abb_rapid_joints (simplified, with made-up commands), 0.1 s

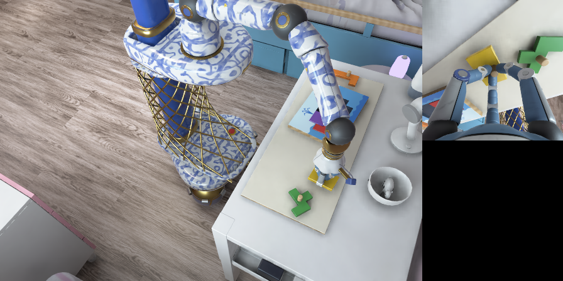R joints -2 77 -39 59 48 58 109, 638 -164 744, 0 1 -100, -84 -54 -1, 9, tips 0 -10 146, 14 8 146, -10 6 146. Torso joints 541. Base. Camera 720 -752 1729, -39 43 -81, 82 57 -10
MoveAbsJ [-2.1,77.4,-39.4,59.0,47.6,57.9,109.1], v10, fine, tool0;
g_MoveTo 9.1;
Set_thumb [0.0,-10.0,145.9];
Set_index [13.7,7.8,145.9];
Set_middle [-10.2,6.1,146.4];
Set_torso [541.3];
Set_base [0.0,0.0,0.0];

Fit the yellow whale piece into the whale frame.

MoveAbsJ [-6.0,71.8,-38.1,65.8,46.3,57.2,99.7], v300, fine, tool0;
g_MoveTo 0.0;
Set_thumb [0.0,0.2,140.9];
Set_index [-0.6,-0.5,138.1];
Set_middle [4.1,-1.9,138.2];
Set_base [-0.1,0.1,0.0];
